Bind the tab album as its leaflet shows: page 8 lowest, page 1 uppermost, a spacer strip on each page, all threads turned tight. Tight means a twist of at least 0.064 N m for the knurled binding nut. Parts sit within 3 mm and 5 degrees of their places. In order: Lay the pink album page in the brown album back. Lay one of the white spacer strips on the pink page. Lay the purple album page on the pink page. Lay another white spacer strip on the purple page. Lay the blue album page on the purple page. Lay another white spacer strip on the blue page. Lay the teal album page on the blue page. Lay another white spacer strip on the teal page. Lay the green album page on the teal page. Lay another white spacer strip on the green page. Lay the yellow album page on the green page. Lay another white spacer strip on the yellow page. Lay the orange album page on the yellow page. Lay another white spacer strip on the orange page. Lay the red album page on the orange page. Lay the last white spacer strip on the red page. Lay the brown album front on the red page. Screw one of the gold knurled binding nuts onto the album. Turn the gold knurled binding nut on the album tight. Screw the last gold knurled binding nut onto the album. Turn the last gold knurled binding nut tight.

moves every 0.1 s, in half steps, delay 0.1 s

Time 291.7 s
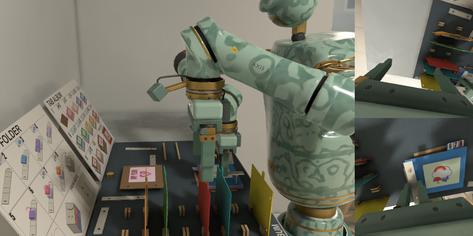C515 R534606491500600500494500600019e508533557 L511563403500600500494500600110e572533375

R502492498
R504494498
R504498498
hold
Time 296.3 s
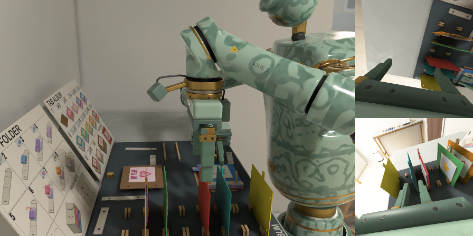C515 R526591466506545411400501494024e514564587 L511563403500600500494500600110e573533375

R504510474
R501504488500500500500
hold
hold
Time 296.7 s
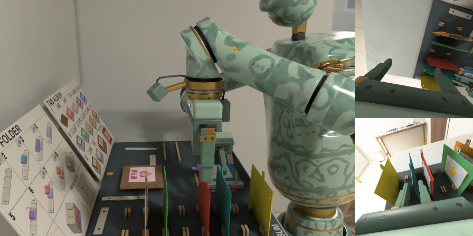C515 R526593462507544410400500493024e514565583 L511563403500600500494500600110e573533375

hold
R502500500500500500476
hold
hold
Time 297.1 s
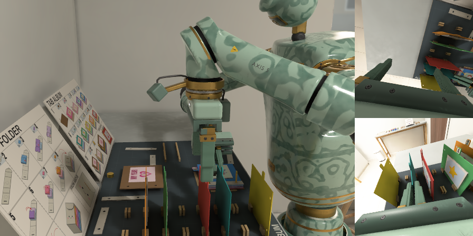C515 R526593462506544410400500493001e514565583 L511563403500600500494500600110e573533375

hold
hold
hold
R504474502
R503450510502500498500
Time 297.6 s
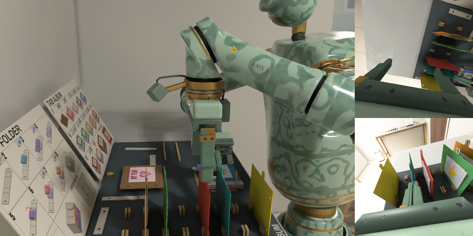C515 R526591462506544410400500493001e514565583 L511563403500600500494500600110e573533375

R501434546508500495500
R496434586515500493500
R492442614517502487500
R493458626518502479500
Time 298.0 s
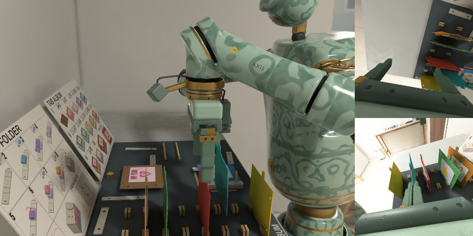C515 R525578477508551414400505494001e512547596 L511563403500600500494500600110e573533375

R493474630518504471500
R493484628516504465500
R496488608515506457500
R496488582511510451500
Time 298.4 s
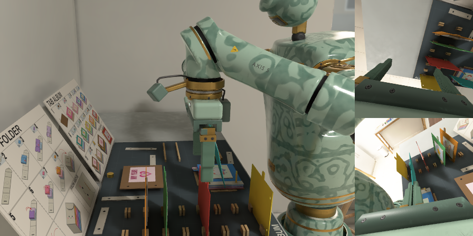C515 R524574503519558421405530500001e523537618 L511563403500600500494500600110e573533375

R496492558508512446500
R495500544506512444500
R495512538506512442500
R495522536506512444500e515518515
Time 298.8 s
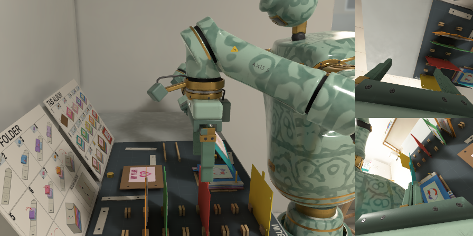C515 R523575514536550421428569511001e529541625 L511563403500600500494500600110e573533375

R495528536506512446500e515524513
R493534536506514446500e519540511
R493540536506514444500e521554510
R493546536506512444500e522556508
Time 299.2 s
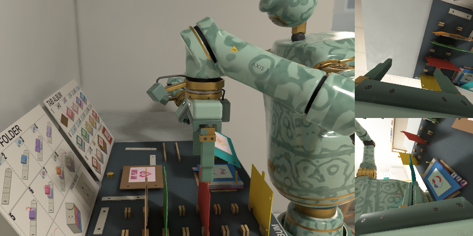C515 R522582521545539419458589519001e533548628 L511563403500600500494500600110e573533375

R494548534506512446500e528572502
R494548532507512450500e538588499
R496540526505508462500e536578495
R497528516504506474500e526554494
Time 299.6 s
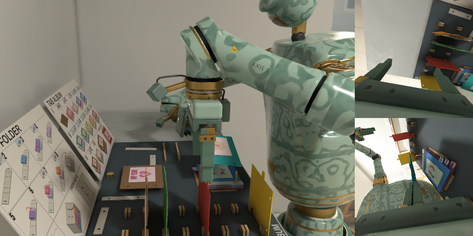C515 R521592528550524417495597525001e540564628 L511563403500600500494500600110e573533375

R500514506e514528497
R502504502500502496500
hold
hold
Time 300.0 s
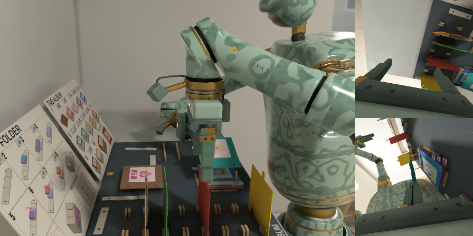C515 R521593529549523416499597526001e542568627 L511563403500600500494500600110e572533375

R503500488
R506502476
R508504474500498500500
R505504482
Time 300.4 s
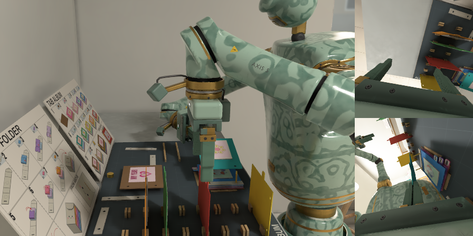C515 R521594525550523416499597526001e541569625 L511563403500600500494500600110e572533375

R503504490
R502506498
R502512500
R500516500
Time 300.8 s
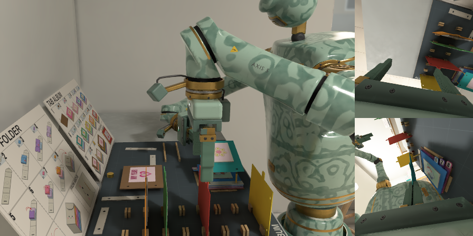C515 R522596524550523417499597526001e540570624 L511563403500600500494500600110e572533375

R500516498
R500518498
hold
hold
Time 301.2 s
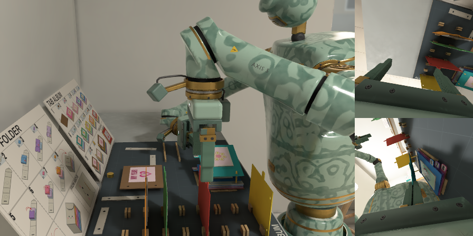C515 R522599523550523417499597526001e540572623 L511563403500600500494500600110e572533375

hold
R502512500
R502524500
R500524500e509520493
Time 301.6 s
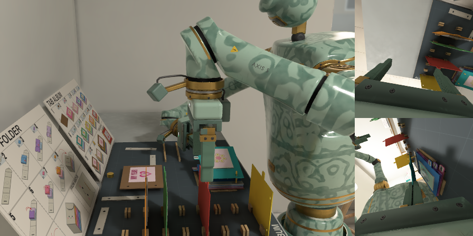C515 R522601523550523417499597526001e541573623 L511563403500600500494500600110e572533375

R500516502e511520493
R502508500
R502504500
R500500500
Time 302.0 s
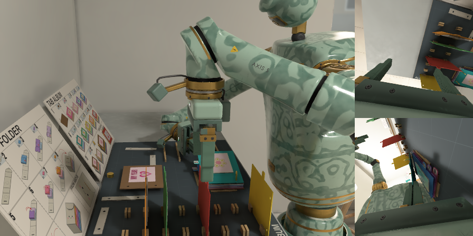C515 R522604523550523417499597526001e542576622 L511563403500600500494500600110e573533375

hold
hold
hold
R502504500510506503529
R502510500522512506500
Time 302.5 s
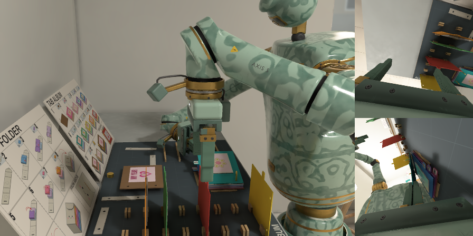C515 R522604523549526416498596528011e542575622 L511563403500600500494500600110e573533375

R500518502531516510500
R500520504533516510500
R499516516524512508500
R498506530512506503500
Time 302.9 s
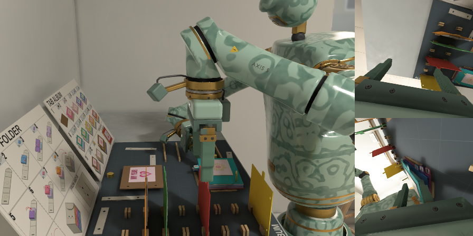C515 R521608526537546420497587549030e543570627 L511563403500600500494500600110e573533375

R497484544
R491464549504502502500
R462466559520504507500
R431482563537508511500
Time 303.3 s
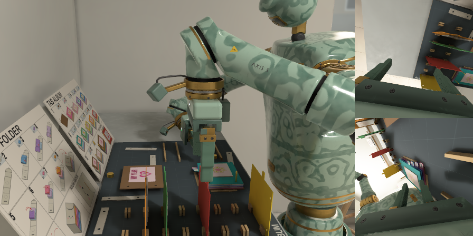C515 R516603537533556424495582558030e546563632 L511563403500600500494500600110e573533375

R411494564547512513500
R405502564549512515500
R405506566551512516500
R405506566553512516500
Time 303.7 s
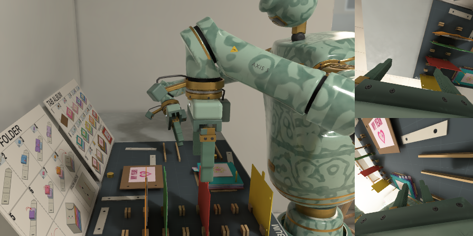C515 R496603551520582447494556583030e539554631 L511563403500600500494500600110e573533375

R405504566553512516500
R405502568553512516500
R405504568551512516500
R407508566551512516500
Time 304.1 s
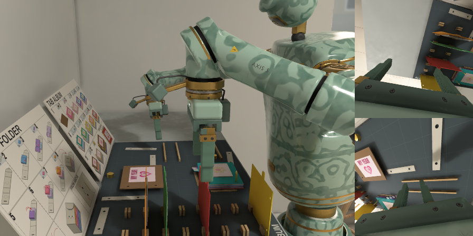C515 R476604565507598479498521598030e529548624 L511563403500600500494500600110e573533375

R422526557545510515500
R441544542533508512500
R466548526520504507500
R485536509
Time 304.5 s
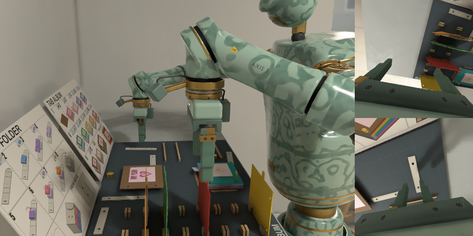C515 R465612573500600499502501600030e523549617 L511563403500600500494500600110e573533375

R498520500
hold
hold
hold
R502520502502500500500
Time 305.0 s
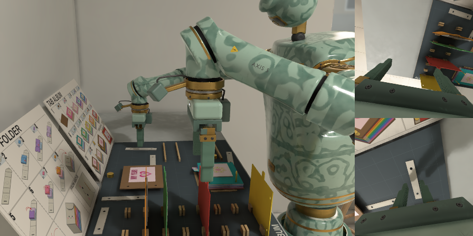C515 R465614573500600500502500600030e523550616 L511563403500600500494500600110e573533375

R502534502
R502528502
hold
hold
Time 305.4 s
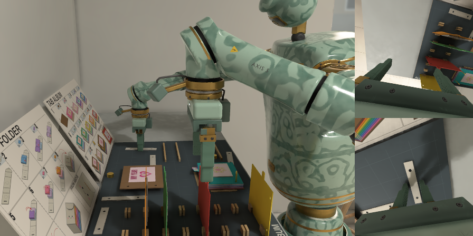C515 R465618573500600500502500600029e523552615 L511563403500600500494500600110e573533375

hold
R502502500500500500470
hold
hold
hold
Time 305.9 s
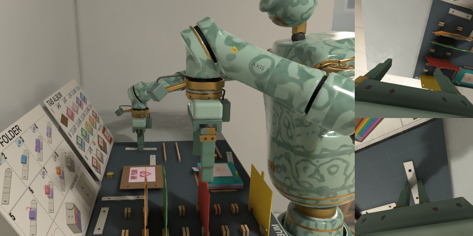C515 R465618574500600501502499600019e523552615 L511563403500600500494500600110e573533375

hold
hold
hold
hold
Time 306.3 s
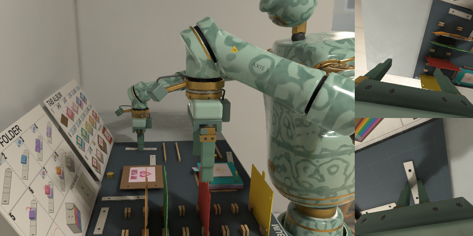C515 R465618574500600501502499600019e523552615 L511563403500600500494500600110e573533375

R504468496
R511436489
R535426464
R565440436500498500500
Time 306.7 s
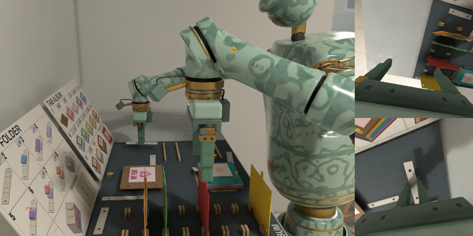C515 R468608570499600500502500600019e523547617 L511563403500600500494500600110e573533375

R582462416500496498500
R589482408
R593492404498496498500
R595494402498496498500
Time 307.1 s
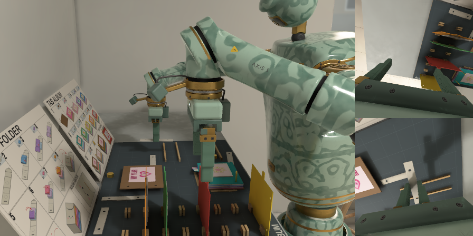C515 R486603552499600500500500600019e521544615 L511563403500600500494500600110e573533375

R595494402500496498500
R593494402500496498500
R593494404500496498500
R593494404
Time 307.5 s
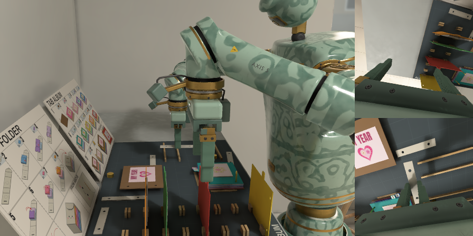C515 R507601529500600501497499600019e514541603 L511563403500600500494500600110e572533375

R593494404500496500500
R593492404
R591492404498496498500
R586496412498496498500e488494391
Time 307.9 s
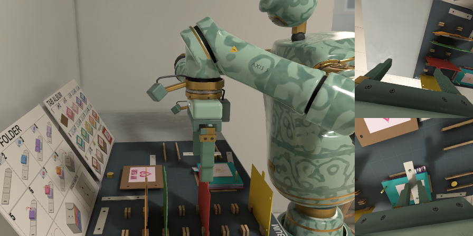C515 R526600508500600501494499600019e508537581 L511563403500600500494500600110e572533375

R563506436e496506419
R535514464498498500500e499514456
R513512485
R504504496
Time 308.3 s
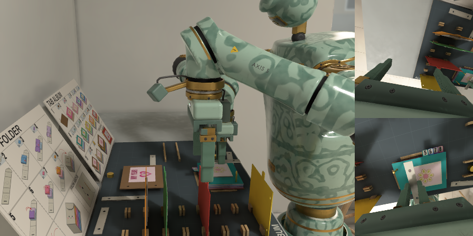C515 R533602502500600500493500600019e507539569 L511563403500600500494500600110e572533375

hold
hold
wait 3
R502500474
R502502450
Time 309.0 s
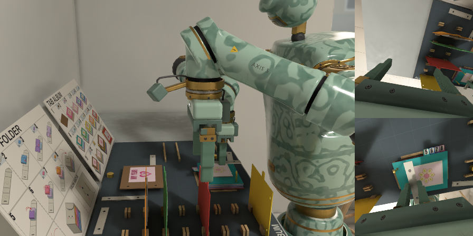C515 R533602501500600500493500600019e507539567 L511563403500600500494500600110e572533375

R502504446
R503504460
R501506480
R500506494
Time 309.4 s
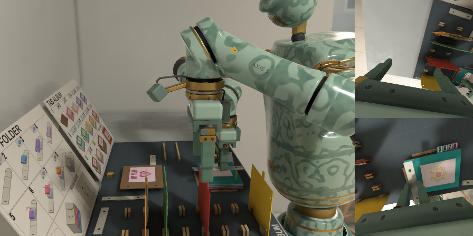C515 R533603491500600500493500600019e508539558 L511563403500600500494500600110e572533375

R500508500
R502508500
R502512500e502518500
R502516500
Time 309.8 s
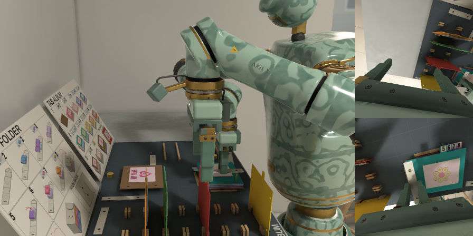C515 R533605491500600500493500600019e508542558 L511563403500600500494500600110e572533375

R500512500
hold
hold
hold
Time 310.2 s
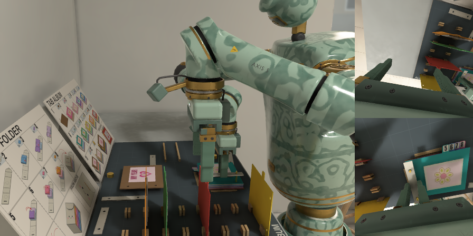C515 R533607491500600500493500600019e508543559 L511563403500600500494500600110e573533375

R502512502
R502526502
R500528500
R500520500
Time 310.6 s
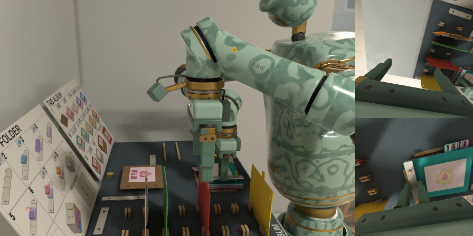C515 R533611491500600500493500600019e509546559 L511563403500600500494500600110e573533375

hold
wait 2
R500498500500500500510
R500498500500500500505
R500496500
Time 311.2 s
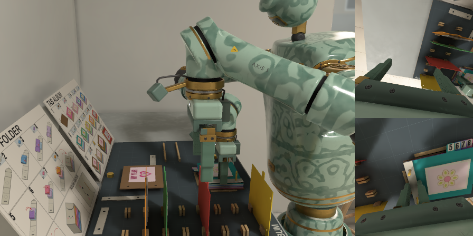C515 R533612491500600500493500600019e509547559 L511563403500600500494500600110e573533375

R502490500
R500462500500498502500
R494436498496494504500
R479440490487480511500e495476518
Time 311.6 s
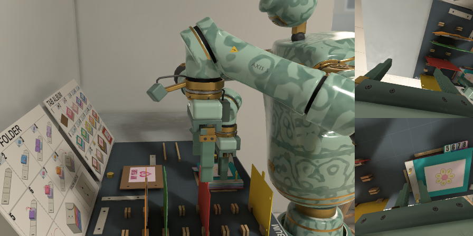C515 R533605491499600499491501600024e508541559 L511563403500600500494500600110e573533375

R463458481479468519500
R453478479474462522500
R452486477472458524500
R454488475472458524500
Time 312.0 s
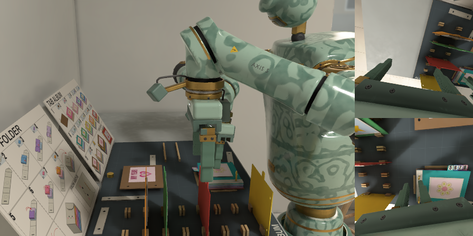C515 R524599486487597480464515592024e508545566 L511563403500600500494500600110e572533375

R454488475472460524500
R456488475472460524500
R458486477472458524500
R458486477472458524500
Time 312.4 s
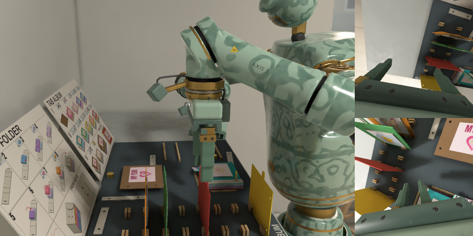C515 R514596481481588456436523573024e510556576 L511563403500600500494500600110e573533375

R458486477472460524500
R458484475470460524500
R460484475470458524500
R460484477472458524500
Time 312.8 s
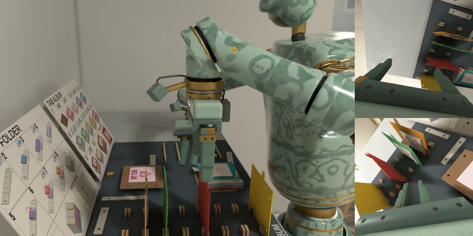C515 R505593476484573434414522546024e514565584 L511563403500600500494500600110e573533375

R461484479472460524500
R461484479472460524500
R461484477470460524500
R462486473470460526500
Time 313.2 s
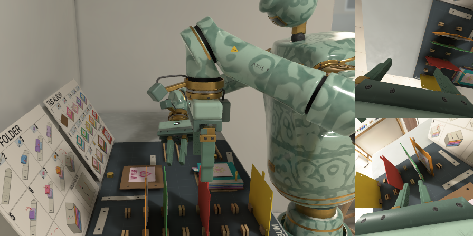C515 R495590471497554416401511511024e516569587 L511563403500600500494500600110e573533375

R466490468472462524500
R479504456481472519500
R491514451491486511500
R501516460
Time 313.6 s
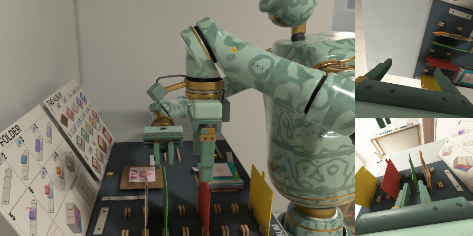C515 R491591463506544410400501493024e517573578 L511563403500600500494500600110e572533375

R504510474
R503506488
R500502496498500500500
hold
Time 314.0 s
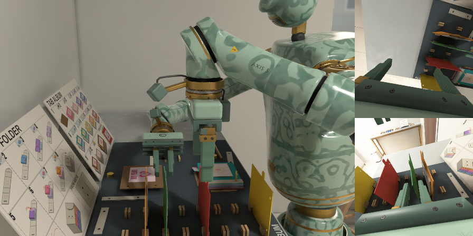C515 R492593459506544410400500493024e517574574 L511563403500600500494500600110e572533375

R502498500500500500500
hold
hold
R500500502500500500476
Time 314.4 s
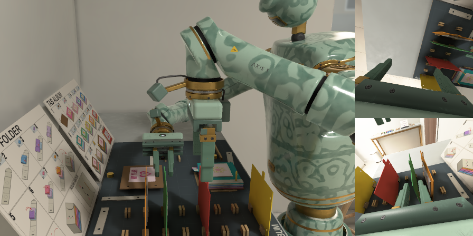C515 R492593459506544410400500493024e517574574 L511563403500600500494500600110e572533375

hold
hold
R502498500
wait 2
R502474502
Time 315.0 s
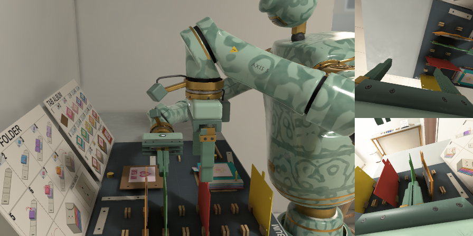C515 R492593459506544410400500493001e517574575 L511563403500600500494500600110e572533375

R503448510
R501432546500500496500
R496432586501500492500
R492442614501500484500
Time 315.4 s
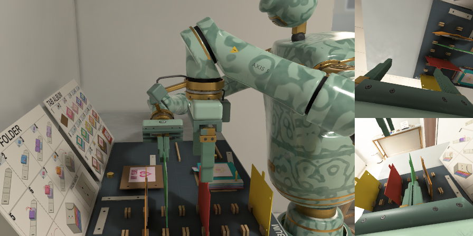C515 R491581468507544410400503493001e515568583 L511563403500600500494500600110e573533375

R493458626502498478500
R495476630502498470500
R499492628503500462500
R513504607505502454500
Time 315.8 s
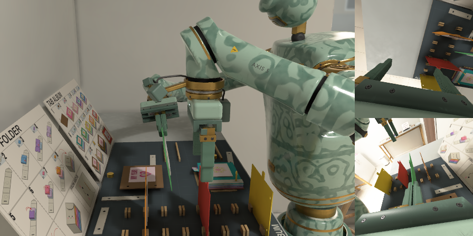C515 R490575498517543411404527495001e520565603 L511563403500600500494500600110e573533375

R530508582508504448500
R542514561512504445500
R547516549514506445500e519484539
R549518542514506445500e520484535
